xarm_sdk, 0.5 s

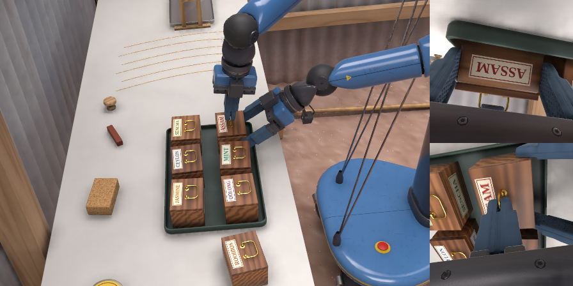R 547 171 96, 15 0 -99, -99 0 -15, 2. L 511 172 41, 82 1 -57, -1 100 0, 89. Camera 599 1206 923, -1 -75 -66, -100 7 -6
right.set_servo_cartesian([547.1, 171.5, 96.0, -171.3, 0.2, -89.8])
right.set_gripper_position(19)
left.set_servo_cartesian([511.2, 172.0, 40.7, 180.0, 55.1, -179.6])
left.set_gripper_position(808)

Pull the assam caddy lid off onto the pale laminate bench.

right.set_servo_cartesian([546.9, 171.8, 120.7, -171.1, 0.3, -89.6])
right.set_gripper_position(0)
left.set_servo_cartesian([509.5, 172.1, 39.4, 179.9, 54.9, -179.8])
left.set_gripper_position(720)
